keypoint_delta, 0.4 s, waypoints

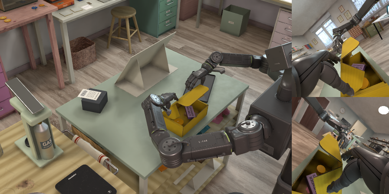R 279 1060 1400, -27 90 -35, -73 -43 -53, 80, tips 13 -7 104, 17 85 105, 4 86 105, -10 86 102, -23 85 87. L 146 1060 1252, 32 90 29, -46 42 -78, 79, tips 13 7 104, 18 -85 106, 4 -86 105, -10 -86 102, -24 -85 87. Base. Camera 2027, 1 62 78, 100 -1 0

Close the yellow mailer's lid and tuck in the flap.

R500499500497498499504502503t500500500i501499501m500500500r500499500l500500500 L504492500499498504491503500t500498500i500501500m500503500r500502500l500501501 B500500500
